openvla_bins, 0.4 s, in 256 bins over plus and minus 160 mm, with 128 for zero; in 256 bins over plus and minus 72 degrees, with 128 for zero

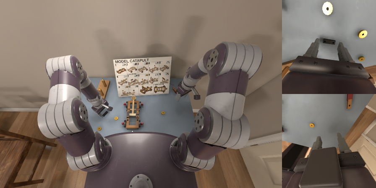R 260 20 743, -1 54 84, 85 -44 29, 53. L -267 131 824, 0 54 84, -59 68 -44, 61. Base. Head 0 57. Camera 808, 0 -54 -84

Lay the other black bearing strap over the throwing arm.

128 128 128 128 128 128 143 124 136 143 128 127 128 165 128 128 128 128 128
